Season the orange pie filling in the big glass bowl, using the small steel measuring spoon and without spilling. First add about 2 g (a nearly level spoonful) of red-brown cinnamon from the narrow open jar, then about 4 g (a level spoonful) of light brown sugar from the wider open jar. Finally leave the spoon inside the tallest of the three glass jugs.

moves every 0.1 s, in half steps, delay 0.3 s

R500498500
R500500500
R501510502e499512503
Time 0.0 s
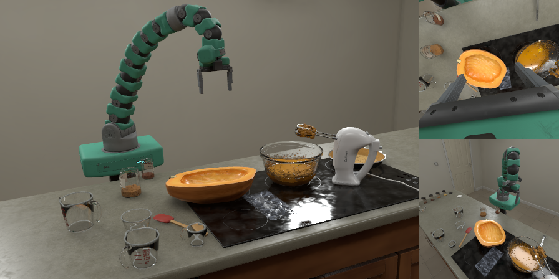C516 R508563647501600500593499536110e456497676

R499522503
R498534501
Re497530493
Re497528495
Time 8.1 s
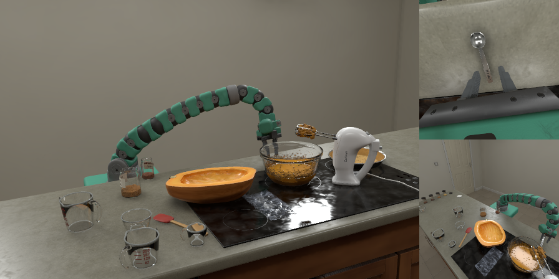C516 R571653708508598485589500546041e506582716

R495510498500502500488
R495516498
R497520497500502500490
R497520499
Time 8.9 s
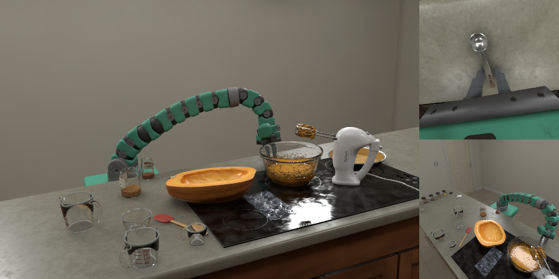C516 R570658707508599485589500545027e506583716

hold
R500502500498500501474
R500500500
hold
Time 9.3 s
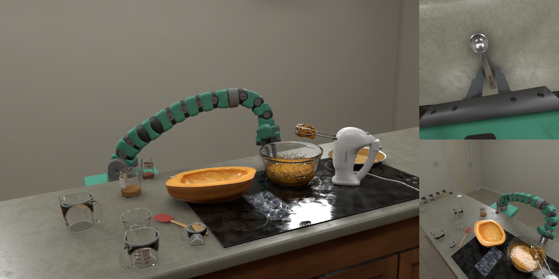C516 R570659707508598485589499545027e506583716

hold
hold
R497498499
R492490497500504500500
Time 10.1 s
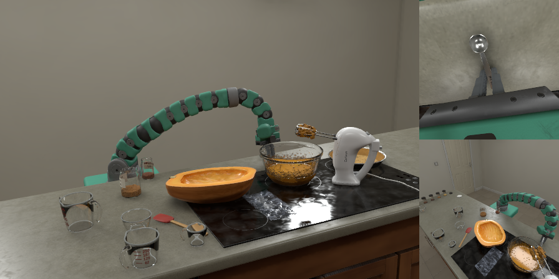C516 R569658707508598484590500543012e505582717

R438486480501534502500
R433496478499536503500
R433496478499536503500
R435500477499536503500
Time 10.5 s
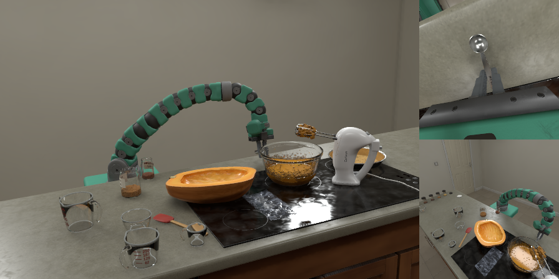C516 R559653703505599483597499524012e498573716

R440508479501534502500
R456516485500526500500
R470526492499516503500
R485520496498508501500
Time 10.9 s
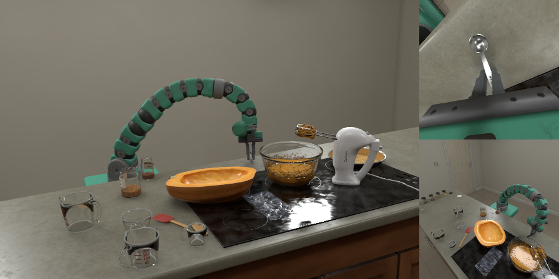C516 R544653698500598483600500497012e490566716

R492510497500504500500
R496504500
hold
hold
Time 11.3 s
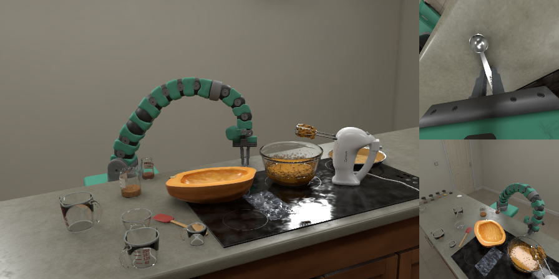C516 R539658696498598482599500486012e487566715

hold
R500498500500502500518
hold
R498498501500500500500
hold
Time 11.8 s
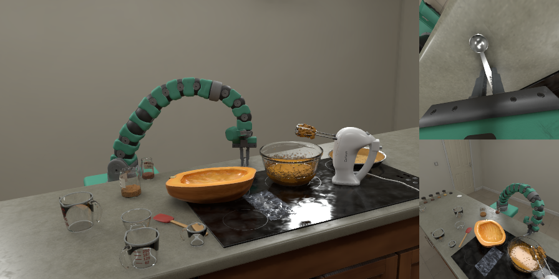C516 R538658696497598483599500486012e487566715

hold
hold
R500496500
R499492498504500498500
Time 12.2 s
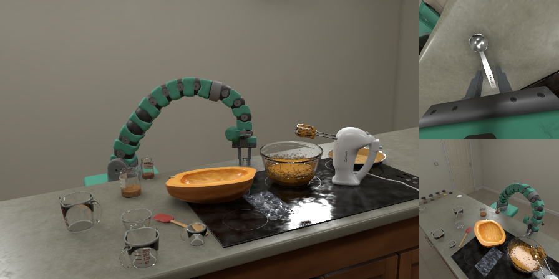C516 R538658696497598483599500485030e487566715

R500486496508500498507
R498476492516500497500
R499470489522500496507
R497474488529500496500
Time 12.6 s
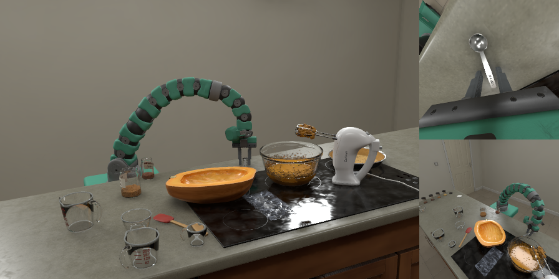C516 R538658696498599484599500485030e486565714

R499484489533500496500
R499486487535500495500
R499490487533500496500
R497490488532500494500
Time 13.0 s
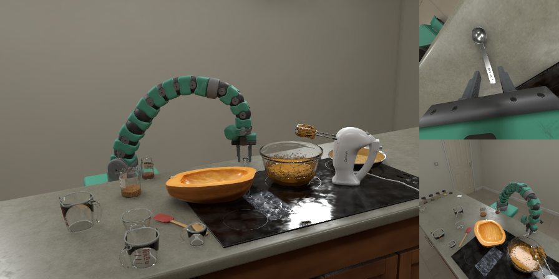C516 R538653694500600500599500485039e484562703

R498490490532500494500
R498488490531500495500
R500492491527500496500
R499494494519500498500
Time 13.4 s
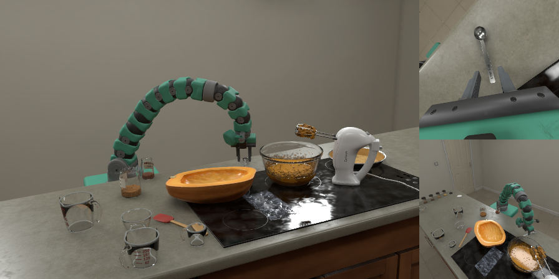C516 R537651691504597526599500485039e481563686

R498498496511500499500
hold
hold
hold
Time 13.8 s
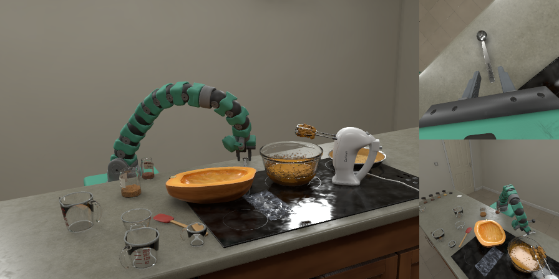C516 R537649689507589544599500485039e479567674

hold
R499504503500500500497
R498514501500500500491
R500524500
R500532500500498500490
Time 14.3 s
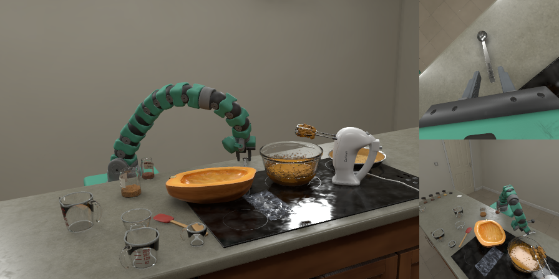C516 R537649689507588546599500485039e479567673

R500528500
R499518498
R500510500
R500506500
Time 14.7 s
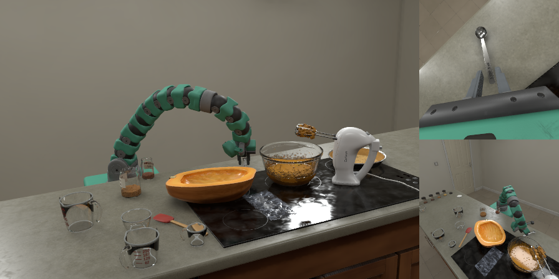C516 R537655689506588546599500486027e480570672

hold
hold
R500500500500500500473
hold
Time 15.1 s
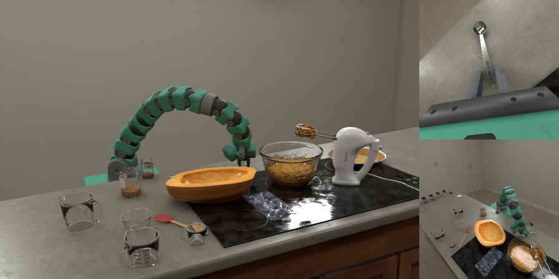C516 R537658689507588546599500486027e481572672

R500498500
hold
hold
hold
hold
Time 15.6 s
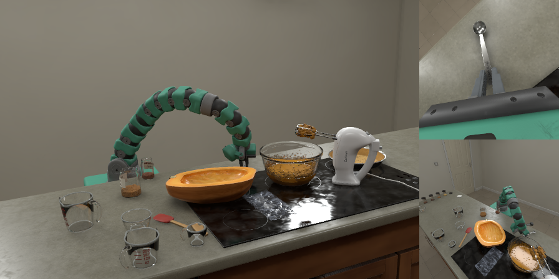C516 R537658689507588546599500486013e481572672

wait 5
R500486500496500502500
R500470500492500502500
R493444499486502502500
R482424495482504504500
R463418491482506504500
R441420487485510505500
R421426481486514504500e418434513
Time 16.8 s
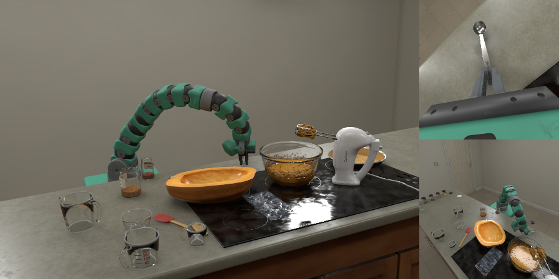C516 R536652688506591541599500485013e479567675

R414438480491516504500
R408446481492516506500
R405450480490516507500
R400460480488516508500
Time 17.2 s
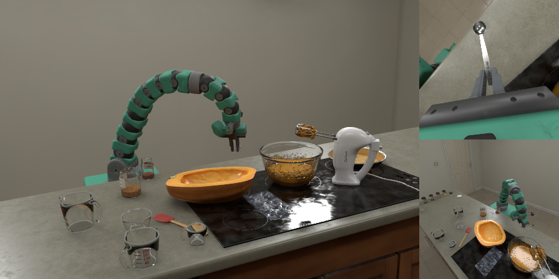C516 R525635685507596528597499477013e465551681

R397464477488518508500
R393472479487518510500
R393478479487518510500
R391482478485518511500e422476536
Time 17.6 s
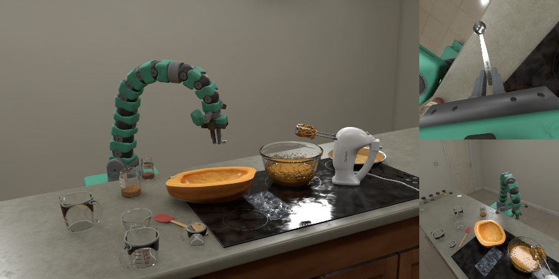C516 R504625680508598520594499465013e445540685

R391482478484518512500e425480539
R391484479484516514500
R391484479486516513500
R391484479486518513500
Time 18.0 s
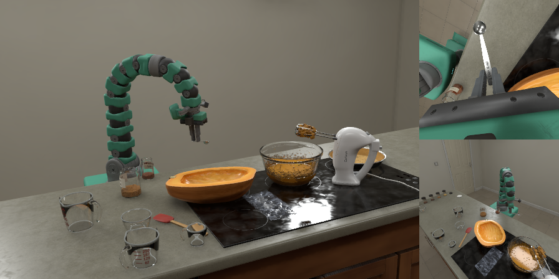C516 R481620675505600509588500452013e426534692

R391484482484518514500
R391484482483518516500
R392486481483518516500e457500546
R393494483486516517500
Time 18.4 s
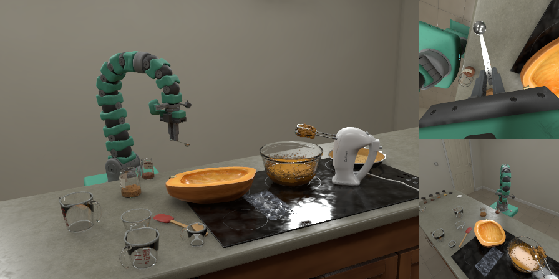C516 R458617671497600497580500441013e411531702

R395496482488516517500
R404498483487516515500
R416502486487514515500
R439502493492510510500
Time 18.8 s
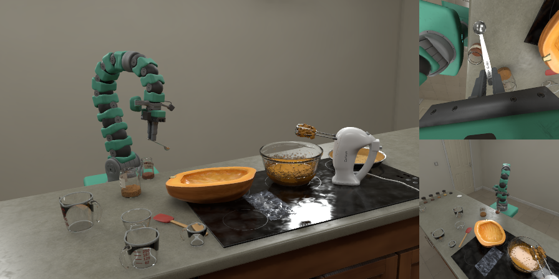C516 R434614666486598486572500430013e400531713

R461500496494506507500
R483500497
R496500500
hold
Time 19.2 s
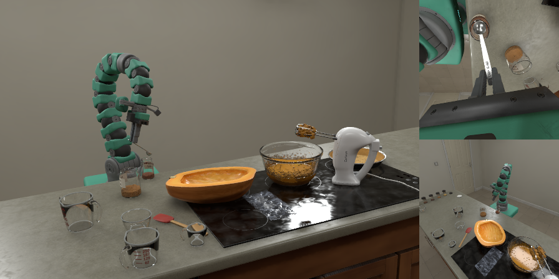C516 R417615663476595479564499423013e396532721

hold
R503498501499500503500
R503496503494502507500e516502506
R507496506490500511500
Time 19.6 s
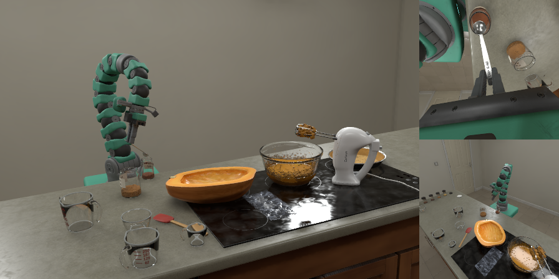C516 R414615663474594478563500423013e396533722

R510496508486500517500
R517498512484500523500
R517498512480500524500
R517500514480500524500
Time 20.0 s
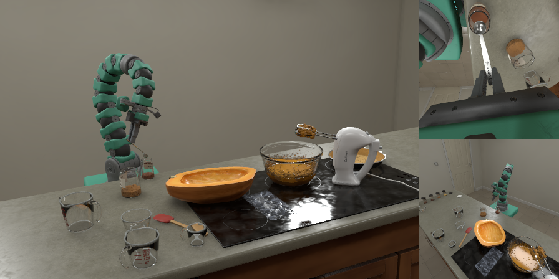C516 R415615664468591473563500423013e400534724

R518506516480500524500
R519522513480500524500
R517534512480500524500
R517538512483500521500
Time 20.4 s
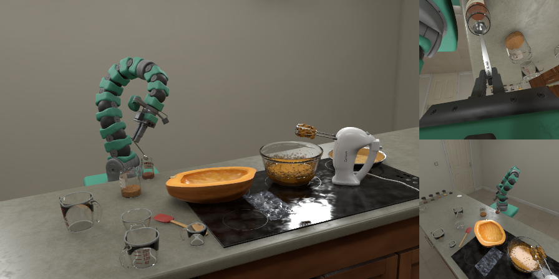C516 R419615667452578461563500422013e414540735

R514534511486500517500
R509524509491500513500
R505514506494500507500
hold
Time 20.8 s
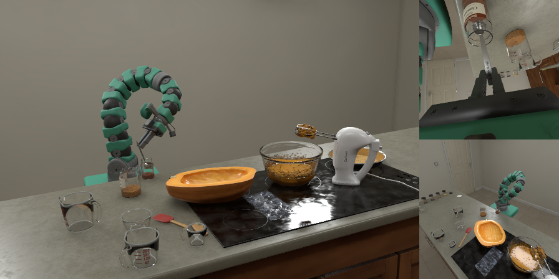C516 R423623669439562450563500423013e429554745

R500500500
hold
hold
hold
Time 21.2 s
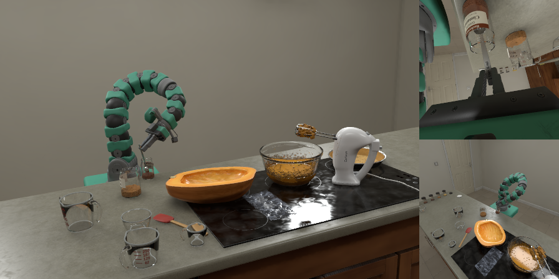C516 R424626670436557448563500423013e435561749

hold
hold
R501504502
R501510502
R501516502e509506496
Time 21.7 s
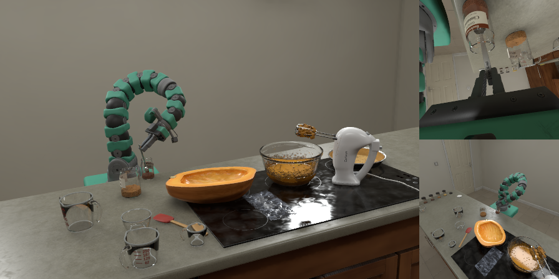C516 R424626670436557448563500423013e435560748

R501518502e509506496
R501512502500500500500e506506499
R501506502e502502499
R500504500504500494500
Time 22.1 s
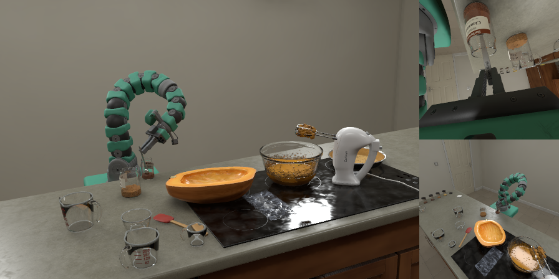C516 R424629671436556448563500422013e436562748

R498502496508500490500
R496502495513498485500
R497504497512498483500
R497504497510500484500
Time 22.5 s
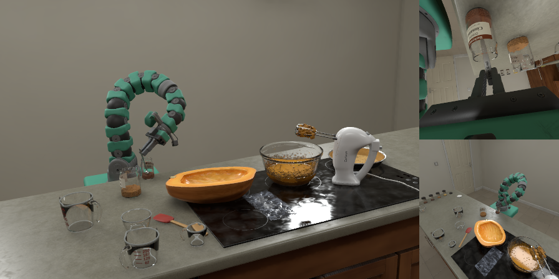C516 R424631671437559449563500422013e436561747

R497502499509500487500
R497498497509500491500
R497494497507500492500
R492486493508500490500
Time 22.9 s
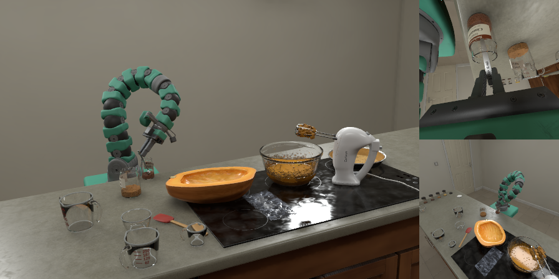C516 R423632670445570455563500423013e430555742

R486480489512500483500
R482480484518500476500
R479484483521500473500
R477488484521500473500
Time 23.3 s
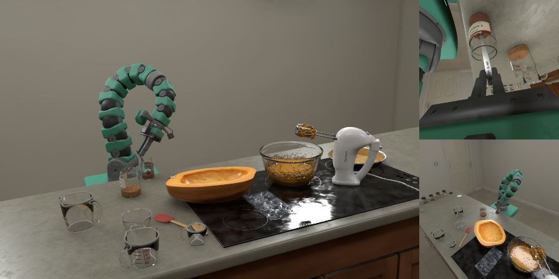C516 R422630669451578460563500423013e425550738

R480492485521500475500
R481496487521500475500
R482500489521500475500e427480441
R482506489521500475500e425488438
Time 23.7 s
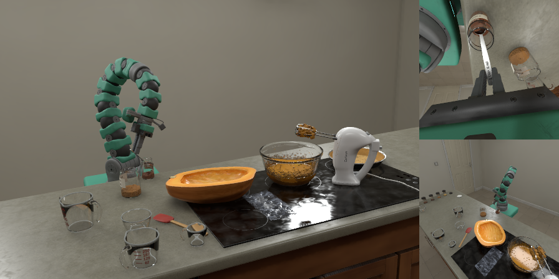C516 R417627665468591474563500423013e409540728

R483510488521500473500
R486512489522500472500
R486514489522500472500
R488514488522502472500
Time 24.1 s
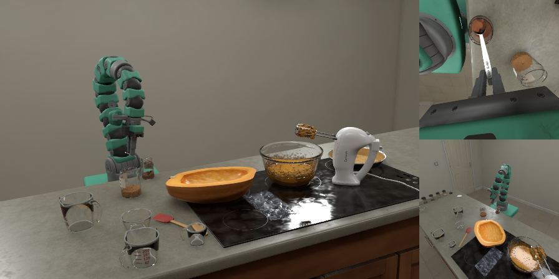C516 R413628662488599490564500423013e393535715

R489510494524502471500
R490510493524500471500
R495510494522500472500
R497510495522500472500
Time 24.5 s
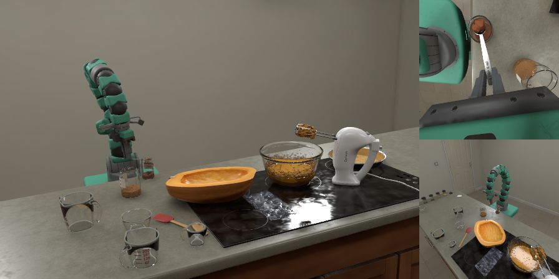C516 R411632660510599507563500422013e377538701

R497510499524500471500
R498512501523500474500
R501510502519500478500e449550460
R502506504513500485500
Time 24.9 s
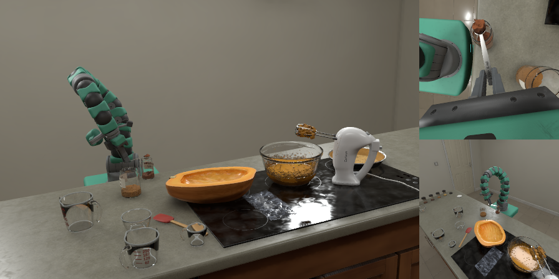C516 R409634658531592525563500422013e361546689

R501502502508500490500
R503500501504500494500
R500498500
hold
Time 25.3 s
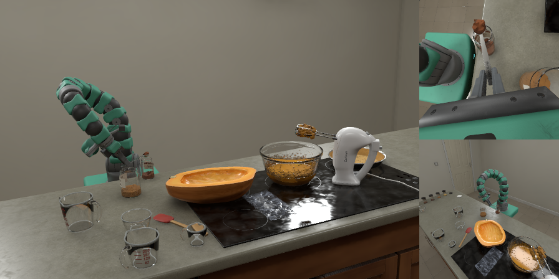C516 R409637659544582536563500422013e350556681

hold
hold
R500498500502500499500
R503492501
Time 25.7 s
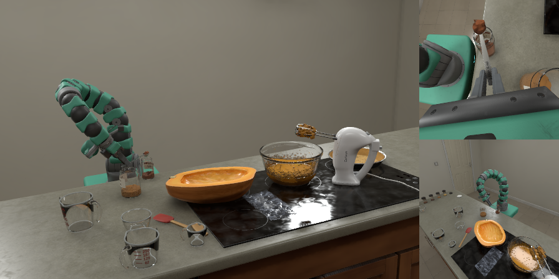C516 R410637659546581537563500422013e349558680

R508482498500500500500
R521466497498502501500
R538448491498504501500
R559440488500506500500
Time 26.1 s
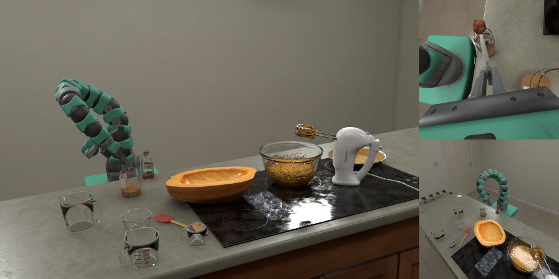C516 R410636659546580537563500422013e349558679

R579446486500506500500
R592460484500506500500
R596470480499508498500
R598478479499508498500e562484467
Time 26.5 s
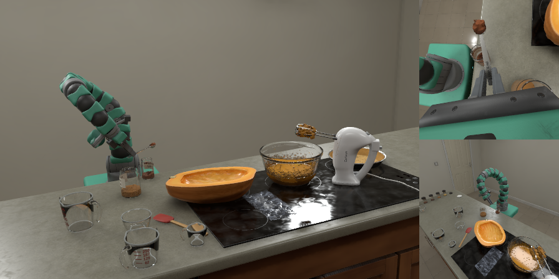C516 R420625657546582535561500420013e355551680

R600482483500508500500e566488467
R602488482499508498500
R604492481497508499500
R599494481498508501500
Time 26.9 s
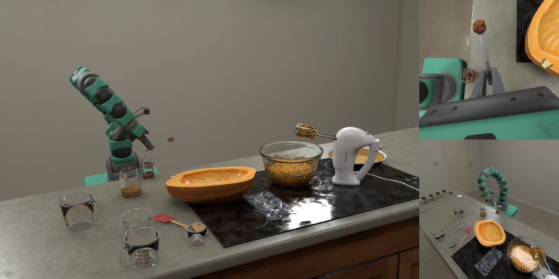C516 R441619653546582533557501418013e370545673

R599496481500508500500
R601498480497508499500
R602498482497508499500
R602496482498508501500
